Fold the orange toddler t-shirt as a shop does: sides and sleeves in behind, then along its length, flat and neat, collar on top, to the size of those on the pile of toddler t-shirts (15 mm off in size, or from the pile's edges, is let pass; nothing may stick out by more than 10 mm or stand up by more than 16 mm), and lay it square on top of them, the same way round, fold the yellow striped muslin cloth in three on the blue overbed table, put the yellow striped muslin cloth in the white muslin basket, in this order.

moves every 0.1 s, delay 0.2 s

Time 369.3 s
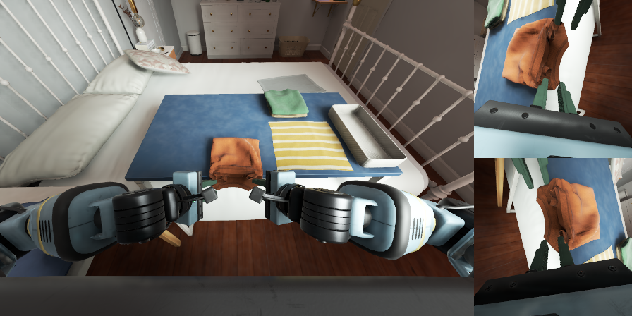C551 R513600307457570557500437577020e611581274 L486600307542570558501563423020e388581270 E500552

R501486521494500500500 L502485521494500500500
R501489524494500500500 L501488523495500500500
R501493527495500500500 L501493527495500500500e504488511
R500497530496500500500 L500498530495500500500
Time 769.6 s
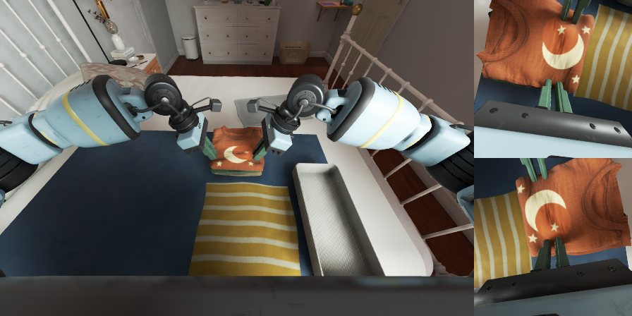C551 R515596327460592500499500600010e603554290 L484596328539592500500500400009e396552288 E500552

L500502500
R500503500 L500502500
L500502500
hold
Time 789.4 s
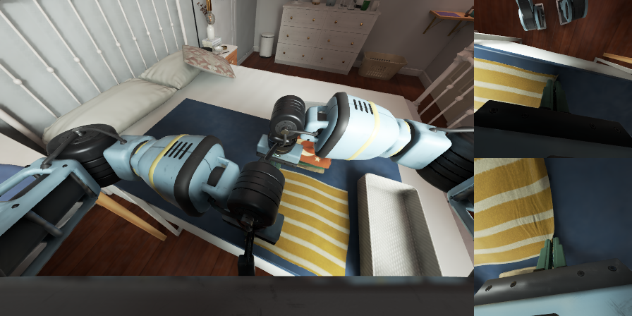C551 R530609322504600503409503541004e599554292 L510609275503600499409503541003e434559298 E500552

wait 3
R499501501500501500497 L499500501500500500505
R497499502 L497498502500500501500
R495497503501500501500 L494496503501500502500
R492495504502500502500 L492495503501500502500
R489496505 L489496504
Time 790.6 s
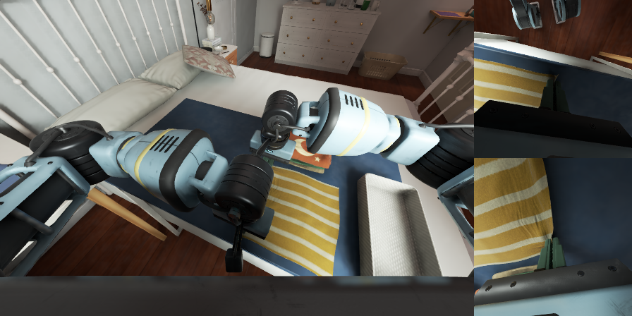C551 R523607325502600504409500542003e593554295 L502607278500600500409500541003e427556298 E500552

R476500512 L476500511
R475500512 L475500512
R476500512 L475500512
R476500512 L476500512
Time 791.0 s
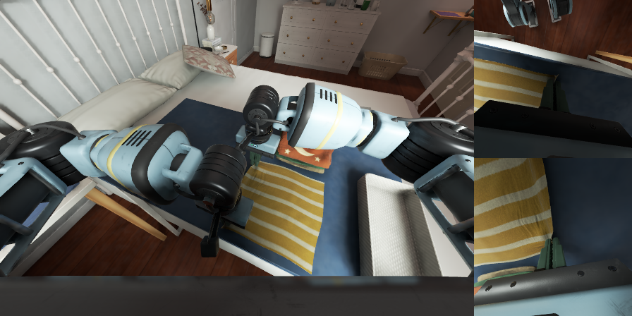C551 R513607330503600505409501542003e582553298 L492606283500600500409500541003e416555295 E500552

R477500512 L477500512
R479500512 L478500511
R480500512 L480500511
R482500511 L482500510
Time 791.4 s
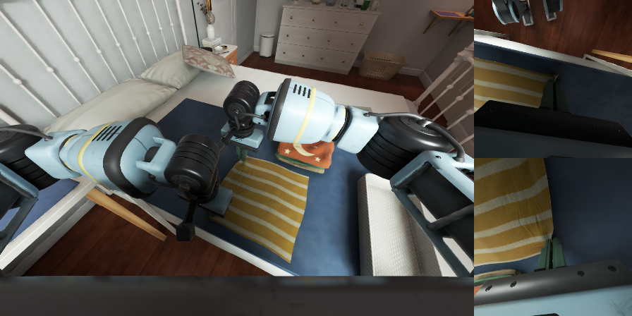C551 R503607335503600505409501542003e571553300 L482606289500600500409500541003e405555292 E500552

R484501510500500500500 L483500510
R486501508 L485500508
R488500507 L488500507
R491500505 L491500505
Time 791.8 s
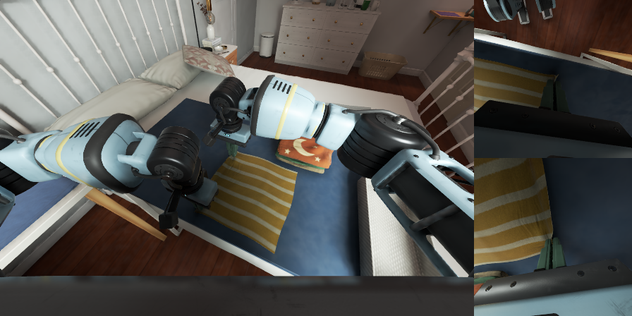C551 R495607340503600504409501542003e561552300 L475606293500600500409500541003e397554288 E500552

R494500504 L494500504
R497500502 L497500502
R499500501
hold
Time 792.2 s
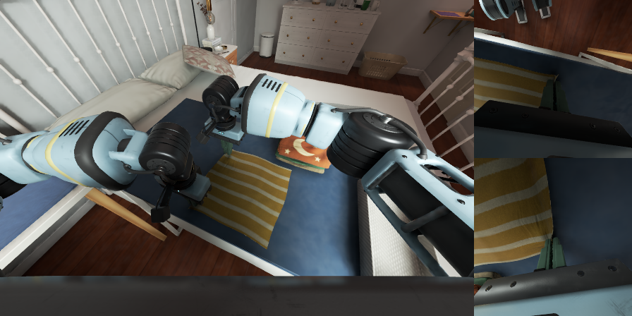C551 R492607341503600505409501542003e557552300 L472606295500600500409500541003e395553287 E500552

hold
R501498500500500501500 L500498499500500501500
R501495500501500502500 L501495499501500502500
R502493500502500503500 L502494499501500503500
R503493499502500503500 L502493499501500503500
R504492499501500504500 L503492498501500504500
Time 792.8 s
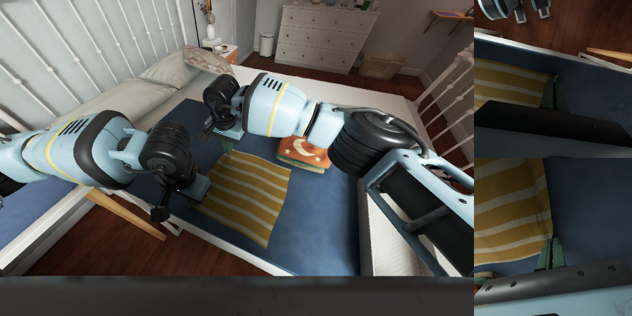C551 R493605341501600506409498542003e560551300 L472605294498600501409498541003e396552288 E500552

R504491498502500504500 L504491498502500504500
R506490498502500504500 L506491497502500505500
R508490497502500505500 L507490496502500505500e516488509
R509490496502500505500 L509490496502500505500e518481510
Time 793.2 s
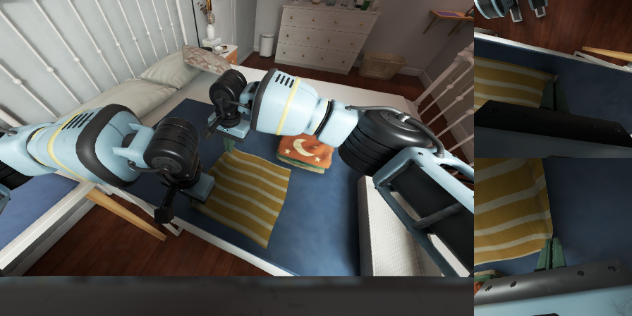C551 R494602340495600508409492542003e566551300 L473601294493600504409492541003e401550291 E500552

R510491495503500505500 L511491495502500505500e521476510
R512492495503500506500 L512492494502500506500e524474510
R514493494503500506500 L513492494503500506500e527476509
R515495494502500506500 L515494493503500506500e528481508
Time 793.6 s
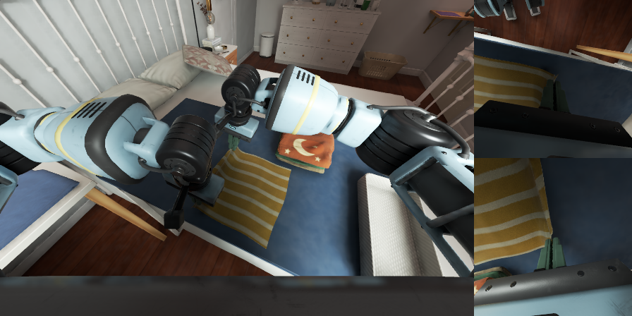C551 R498597339487598512410483541003e576551299 L478597292485599507410483541003e410540295 E500552

R515496494502500506500 L515496493502500506500e531480506
R515499493503500506500 L515498493502500506500e530481505
R515501493503500506500 L515501493502500506500e530486504
R514503493503500506500 L515503493503500506500
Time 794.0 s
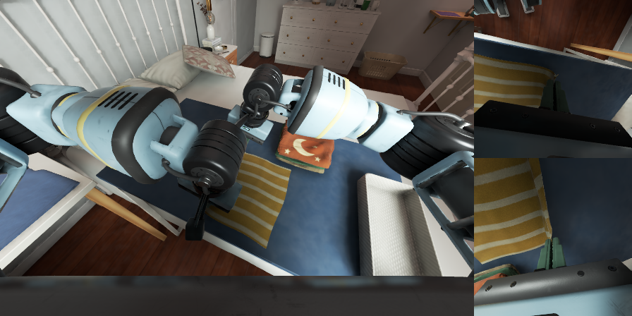C551 R505596336478596515412474540003e588553296 L484596289476596511412473540003e424532298 E500552

R514503494503500506500 L514503494503500505500e530492502
R513506495502500505500 L512506494502501505500e529487499
R511507496502500505500 L511507495502500505500e527492499
R509509496503500505500 L510508495502500505500e526500499
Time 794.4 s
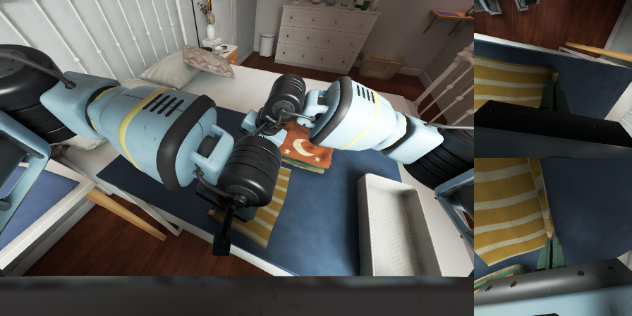C551 R511597333469593520415464539003e599557292 L490597286468593515415465539003e437527299 E500552

R508509497503500505500 L508508496502500505500
R506509497502500504500 L506508497502500505500
R505507498502500504500 L505508498502500504500
R504508498502500504500 L503508498502500503500e515501498
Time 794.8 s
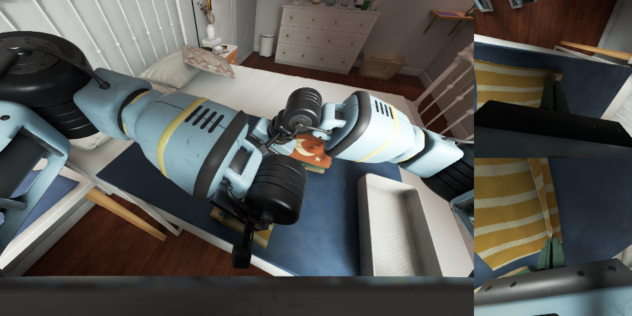C551 R515600331463590523418457538003e606560287 L494600284460590518418457538003e447527298 E500552

R503508499501500503500 L503507498501500503500e514495497
R502506500501500503500 L502506499501500503500e512493497
R501506500501500502500 L501506499501500502500e511496497
R501503500501500501500 Le506497498
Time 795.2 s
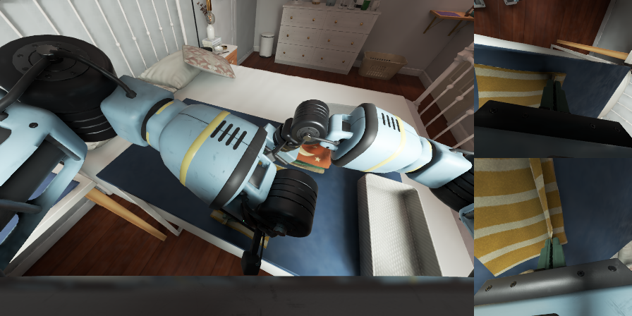C551 R516603330458587524420452536003e609563284 L495603284456587520421452537003e453526297 E500552

hold
hold
hold
R500500500500501498527 L500500500500500498527
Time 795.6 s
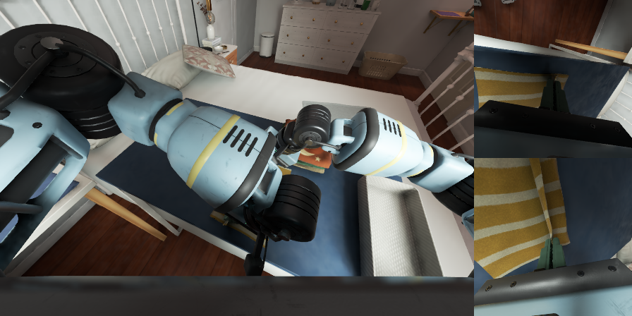C551 R517604330456586525421450536003e610563283 L496604283455587521421450536003e454525297 E500552

R500500500501502496500 L501500500500501496500
R500499499501502495500 L501499500500501495500
R501499499501501494500 L502499500499501495500
R503500498500501493500 L503500499499501494500
